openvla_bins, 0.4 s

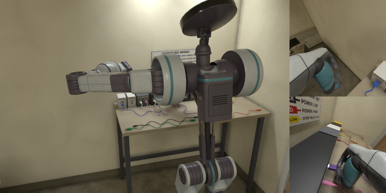R 293 37 2059, 4 82 57, 99 -10 8, 0, tips 23 46 133, 28 65 136, 9 56 79. L -248 -30 1765, 3 81 59, 100 1 -5, 4, tips 24 -41 133, 27 -76 136, 8 -54 93. Base. Camera 817, -2 -93 -36

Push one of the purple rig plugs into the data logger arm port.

127 126 133 128 128 128 0 128 128 128 128 128 128 128 128 128 128 128 128 128 128 128 10 128 128 128 128 128 128 128 128 128 128 128 128
